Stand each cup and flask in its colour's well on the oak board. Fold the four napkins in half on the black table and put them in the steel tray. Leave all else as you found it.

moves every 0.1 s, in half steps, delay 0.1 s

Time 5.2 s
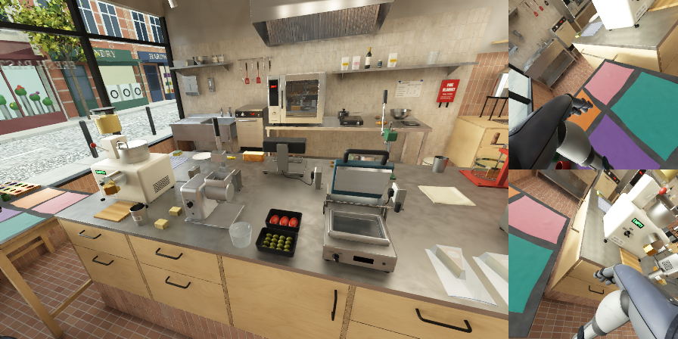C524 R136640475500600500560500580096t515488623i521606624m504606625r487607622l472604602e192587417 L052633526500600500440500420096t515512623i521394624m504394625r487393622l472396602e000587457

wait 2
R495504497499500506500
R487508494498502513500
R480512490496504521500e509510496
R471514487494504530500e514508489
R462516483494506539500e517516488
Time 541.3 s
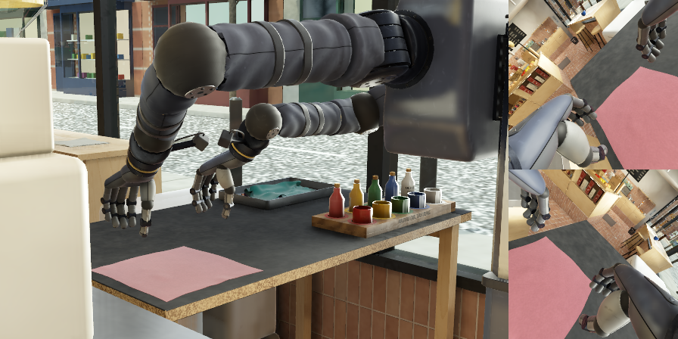C509 R479581600495600504417494555048t515515625i521578625m504578625r487579622l472581609e563534639 L445580565496600504557506418048t515485624i521422625m504422625r487421622l472419609e481503471

R500524502 L500524502
R500530502 L500532502
R502538502 L500540502
R502544502 L500544502
R502546504 L502546502
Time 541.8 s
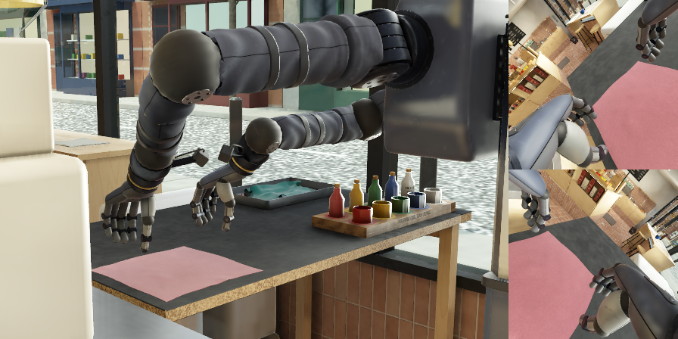C509 R479590600496600504417494555048t515515625i521578625m504578625r487579622l472581609e564538637 L445590565496600504557505418048t515485624i521422625m504422625r487421622l472419609e478505475

R500544502 L502544502
R500538502 L500538502
R502532500 L500530502502500502500
R500522502e508518490 L500522500
R500516500e508520490 L502516500500500500500
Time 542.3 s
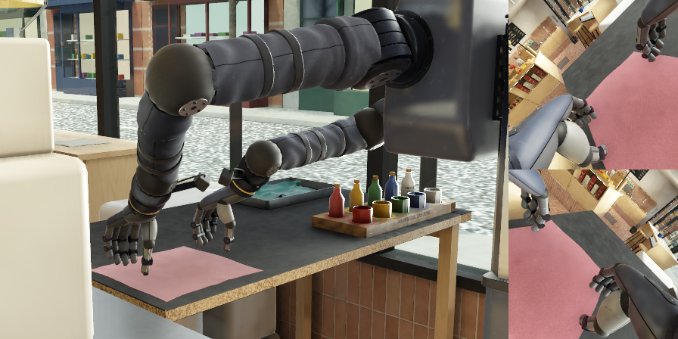C509 R479600601496600504417494555048t515515625i521578625m504578625r487579622l472581609e566543635 L445600565495600505557506418048t515485624i521422625m504422625r487421622l472419609e477509478

R500514500e506514492 L502512502
R502514500 L500512502
R500512502 L498512500
R500512502 L500512500
R502508500 L502508500
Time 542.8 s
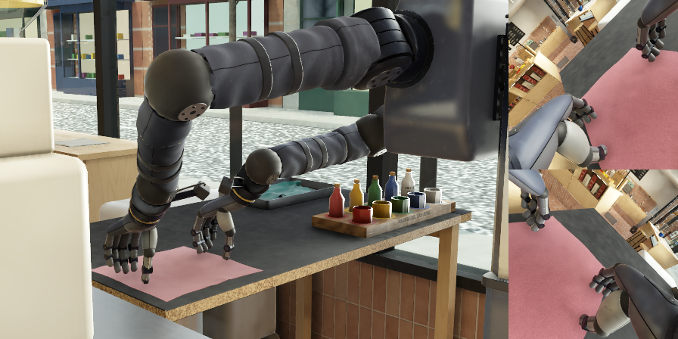C509 R479603601495600504417494555048t515515625i521578625m504578625r487579622l472581609e567545633 L445603566496600504557506418048t515485624i521422625m504422625r487421622l472419609e476511479

R502506498 L500506500
R500506500 L500506500
R500506500 L500506500
hold
Lt501500500
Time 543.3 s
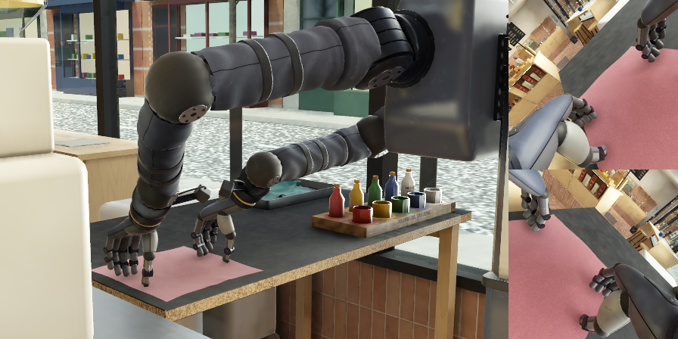C509 R479604601495600504417494555048t514516624i521578625m504578625r487579622l472581609e567546633 L445604566496600504557506418048t514485624i521422625m504422625r487421622l472419609e476512480

hold
Rt501499500
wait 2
R498504502t501503500i500499500m500499500r500494500l500494500 L498506502t501497500i500501500m500501500r500506500l500506500
R496504504t501507499i500497500m500498499 L496506504t501493500i500504500m500502500
R494504506500500498500t501501500i499500500m500499500 L494506504t501498500i500501500m500501500
R494504506t501506500i500498500m500499500l500498500 L494506504500500500500t501493500i500502500m500501500r500502500l500502500
R494504506500500500500t500503500i500497500m500497500 L494506506t501499500i500503500m500503500
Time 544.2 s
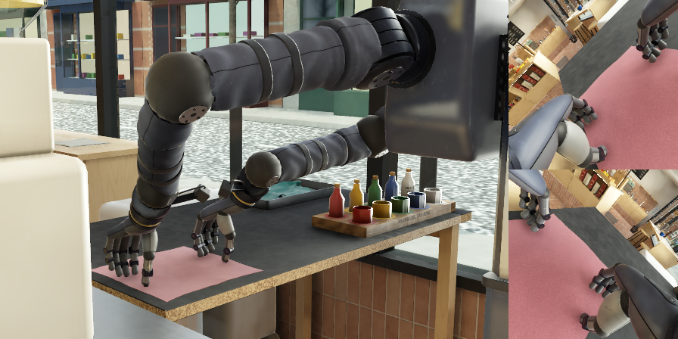C509 R479604601497600504416495555045t515517624i521577625m504577625r487573622l472575609e567546632 L445604566496600504557506418048t514486624i521424625m504423625r487427622l472425609e476512481

R494504506t500505500i500496500m500495500r500498500l500498500 L494506506500500500500t501496500i500502500m500501500r500502500l500502500
R494504506t500501500i500496500m500495500 L494504504t501491499i500504499m500502499r500503500l500502500
R494504506i500496500m500495500r500496500l500497500 L494504504l500502500
Rt500501500i500496500m500496500 L494504504t501489499i500503500m500502500
R496504506t500505500i500501500m500501500r500496500l500496500 L494504504t501493499r500501500l500502500
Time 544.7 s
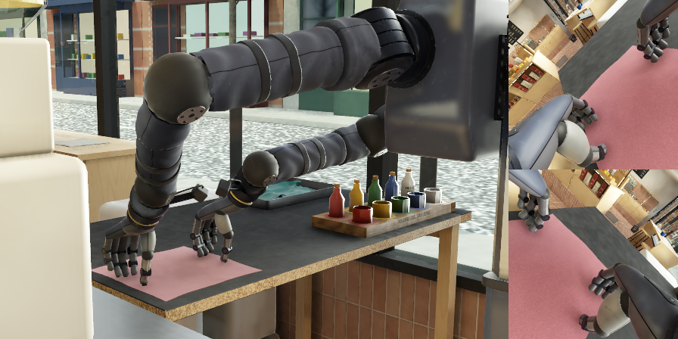C509 R478604602497600503416495555041t515514625i521571625m504570625r487570622l472572609e567545632 L444604567496600503557505418039t515482624i521429625m504426624r487430622l472427609e475512481

R496504506t500511499i500499500m500500499 L494504506t500492499i500502500m500502500r500502500l500502500
R494504508t500503500i500496500m500495500r500497500l501496500 Lt500494500i500502500m500502500r500502500l500503500
Ri500496500m500496500 L494504504t500493500i500503500m500502500r500502500
R496504506i500496500m500496501r500496500l500496500 L494504504t500495500i500502500m500502500r500502500l500502500
R494504506i500496500m500496500l500498500 L494504506t500492499i500503500m500503500r500503500l500502500
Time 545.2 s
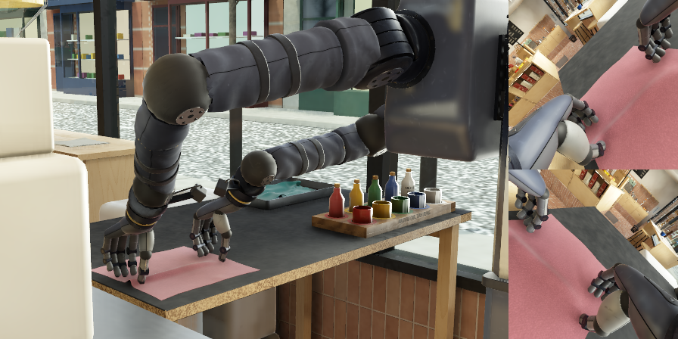C509 R477604603497600504416495555036t516516625i521567625m504566625r487565622l473567609e566545632 L443604568496600504557505418033t515478624i521432625m504429625r487433622l472431609e475512482

Ri500496500 Lt500491499i500503500m500503500l500503500
Rt500509499i500499500m500500499r500497500l500497500 L496504504t500492499i500503500m500503500r500503500
Rt499508499i500499500m500499500r500500499l500499500 Lt501492499i500503500m500503500l500503500
Rt500506499m499500500r500497500l500497500 Lt501493499i500503500m500503500r500503500l500503500
Rt500508499i500497499m500498500r500496500l500496500 Lm500503500
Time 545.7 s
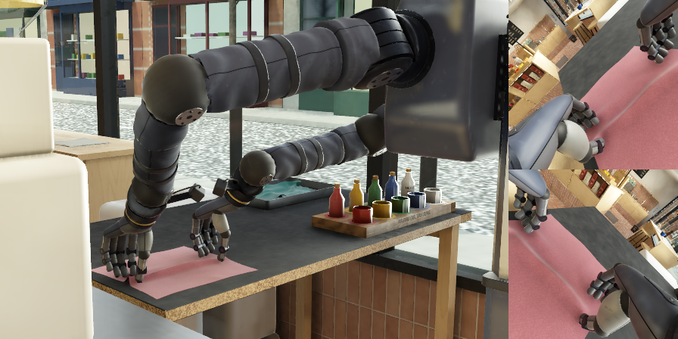C509 R477604603497600504416495555031t515517624i521563625m504563625r487562621l472563609e566545632 L443605568496600504557505418022t515471624i521436625m504433625r487437622l472435609e475513483

Rt500510500i500499500m500499500r500501500l500502500 Lt500494499i500503500m500503500r500503500l501503500
R498504502t500504500m500501500r501500500l500500499 Lt500494499i500503499m500503500r500503500
Rt500507499i500498500m500499500r500498500l500498500 Lt500494499i500503499r500503500l500503500
Rt500503500i500500501m500500501r500498500l500497500 Li500502499m500502499r500503500l500503500
Rt500507499i500499500m500499500r500498500 Lt500497499i500502500m500502500
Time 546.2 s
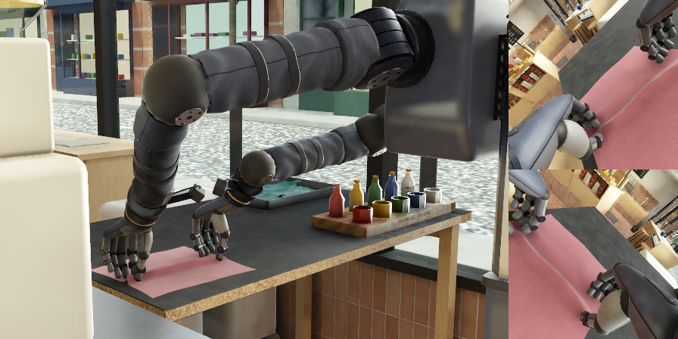C509 R477604603497600504416495555025t515521624i521561625m504562625r487559622l472561609e566545632 L443605568496600504557505418010t516465623i521441624m504438625r487441622l472439609e475513483

Rt500503500i500501500r500502500l500501500
Rt500504500i500499500r500503500l500503500 Ll500501500
Rt500508499i500497499m500499500r500497500l500498500 Lm500501500r500501500l500501500
Rt501512498i500495499m500498500r500496500 Lt499500501l500501500
Rt500506499i500499500m500500501r500499500l500499500 Lt499502501
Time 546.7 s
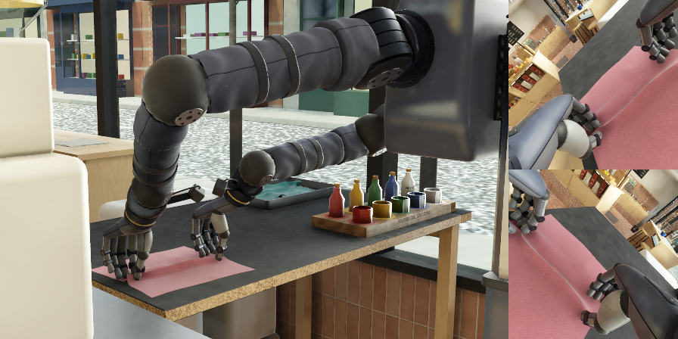C509 R477604603497600504416495555019t515525624i521558625m504561625r487557622l472559609e566545632 L443605568496600504557505418006t516462622i521442624m504440625r487443622l472442609e475513483

Rt501507499i500499500m500499500r500499500l501498500 Lt499503501i500499500r500501500l500501500
Rt500501501i500502501r500503500l500503500 Li500499501
Rt500506499i500499499m500498499r500498500l500498500 Lt499503501r500501500l500501500
Rt500504500i500504500m500502500r500506500l500506500
Rt500505500
Lr500501500
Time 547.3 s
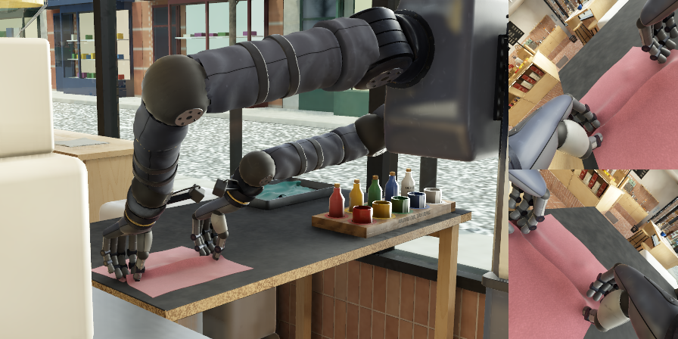C509 R477604603496600504416495555018t515529624i521561625m504562625r487561622l472563609e566545632 L443605568496600504557505418010t515465623i521441625m504440625r487445622l472443609e475513483

Rt500505500 Ll500501500
Rt500508499i500496500m500495500r500494500l500495500 Lt500499500i500502499m500501500
R498504504t500503499r500494500 L498502502t501494499i500504499m500502500
R496504506i500496500m500495500r500494500l500494500 Lt501493498i500504499m500503500
Ri500496500m500495500r500494500l500494500 Lt501493498i500503499r500501500
Rt500502500i500496500m500495500r500494500l500494500 L498500502i500503499m500502499l500501500
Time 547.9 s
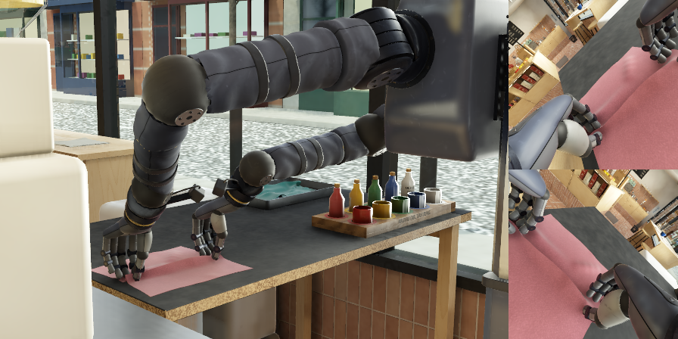C509 R476604603496600504416495555013t515529625i521558625m504557625r487556622l472559609e566545632 L443605568496600504557505418002t516460622i521445624m504442625r487446622l472444609e474513483

Rt500502500i500496500m500495500r500494499l500494500 Lt500496499r500501500
Ri500496500m500495500r500494499l501494500
Ri500496500m500495500
R500502502i500495500m500495500 Lm500501500r500501500
Ri500495499 L500498500l500501500
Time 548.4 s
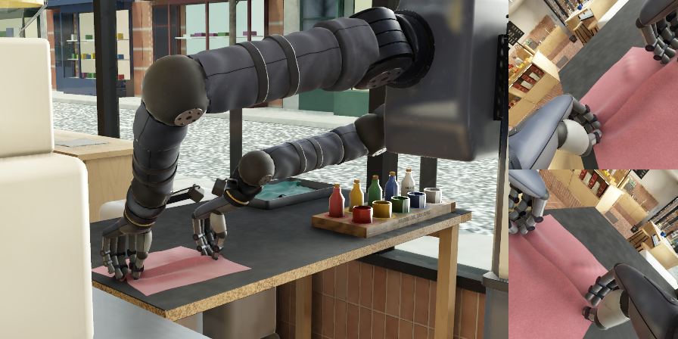C509 R476604603496600504416495555006t515529625i521552625m504549626r487548621l473550610e566545632 L442605569496600504557505418000t516459622i521445624m504443624r487447622l472445609e474513483

R500500502t500506499i500499499m500499499 L500496500
R500498502t500511498i500498499m500497498 L500494500
R500494500t501514497i499497499m500497498 L500494502i500503499
R500490500t501511497 L500492502
R500490500i499496499m501498500 L502490500
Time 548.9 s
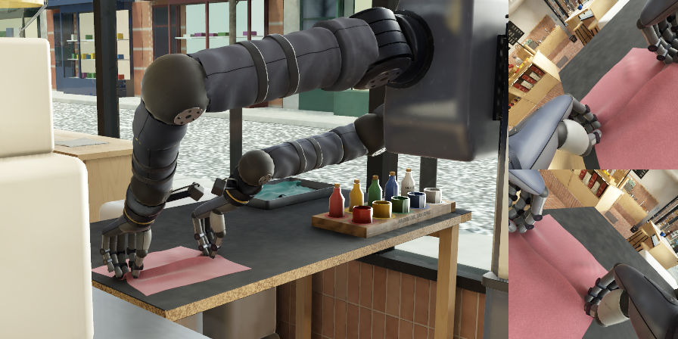C509 R476604604496600504417495555000t515538623i521548625m504546625r487547621l473549609e566545633 L442604569496600504557505418000t516459622i521445624m504444624r487448622l472446609e475512482

R500488500t501507498i500495498m501498499 L502490500
R500488498 L500490500
R500488500m500498499 L500488500
R500488500i500497499m500502500r500504500l500503500 L500488500
R500490500t501507498 L500490500
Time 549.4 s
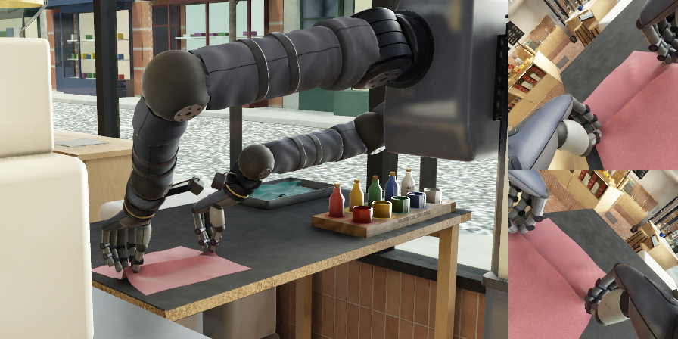C509 R476600604496600504416495555000t515539623i521548625m504546625r487547621l473549609e566544633 L442601569496600504557505418000t516459622i521445624m504444624r487448622l472446609e475511481

R500492500t501505499i499497499 L500492500
Rt500501500i499499499m500502500
hold
hold
hold
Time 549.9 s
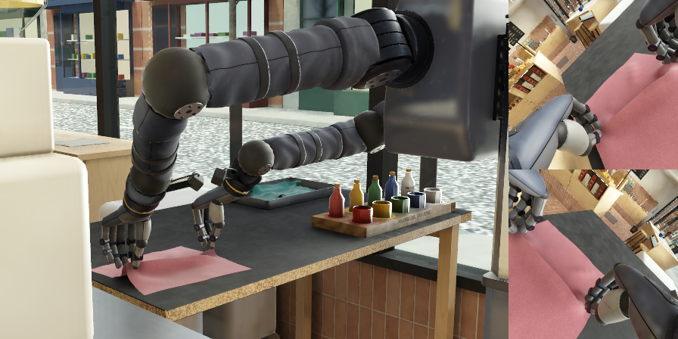C509 R476599604496600504416495555000t515539624i521550625m504549625r487551621l473552609e566543634 L442599569496600504557505418000t516459622i521445624m504444624r487448622l472446609e475510481

Rt501501500l500501500
Rt500499500i500502500m500503500r500502501l500503500
R500500498t500496500i500508500m500509500r500508501l501506500
Rt500497500r500507500l500505500
R500500498t500492501i500511501m500511501r500509499l499510500
R500500498t500496501i500506501m500505501r500505500l499506500
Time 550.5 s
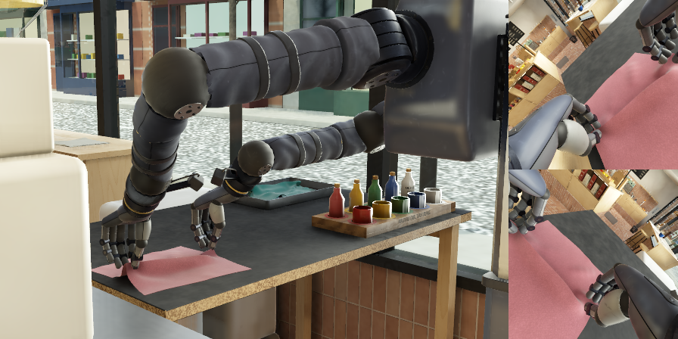C509 R476599603496600504416495555009t515534624i521559625m504559625r487559621l473560609e566543633 L442599569496600504557505418000t516459622i521445624m504444624r487448622l472446609e475510481

R500500496498500500500t500492500i500508500m500508500r500508500l500507500
Rt500497500i500503500m500503500r500503500
R500500498t500493500i500507500m500507500r500507500l500508500
R500500498500500498500t500497500i500503500m500503500r500503500l500504500
R500500498t500493500i500507500m500507500r500507500l500508500
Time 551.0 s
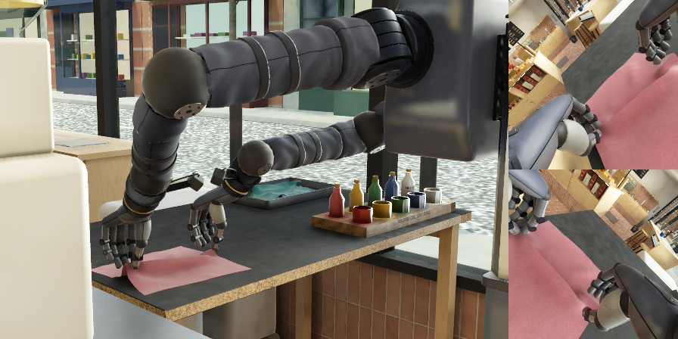C509 R476599603497600503416496555027t514526624i521568625m504568625r487569621l472570610e565543633 L442599569496600504557505418000t516459622i521445624m504444624r487448622l472446609e475510481

Rt501497500i500502500m500502500r500502500l500503500
Rt501494500i500506500m500506500r500506500l500506500
hold
Rt500496500
hold
